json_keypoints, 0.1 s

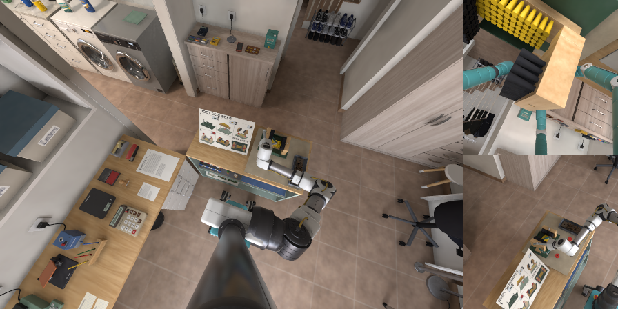R 641 -48 131, 75 2 -67, -2 100 1, 66, tips 0 -46 200, 30 19 200, -31 19 200. Base. Camera 29 12 1185, 34 13 -93, 34 -94 0
{"arm": {"points": [551.6, -50.5, 211.1, 641.8, -91.2, 130.8, 640.4, -5.4, 131.6], "thumb": [0.0, -46.0, 200.3], "index": [30.5, 18.7, 199.9], "middle": [-31.1, 18.6, 200.0]}, "base": [0.0, 0.0, 0.000]}

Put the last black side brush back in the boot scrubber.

{"arm": {"points": [551.2, -50.8, 178.7, 641.5, -84.2, 98.7, 640.3, -13.2, 99.3], "thumb": [0.0, -16.7, 195.7], "index": [20.8, -1.2, 195.5], "middle": [-20.1, -5.0, 194.6]}, "base": [0.0, -0.2, 0.000]}
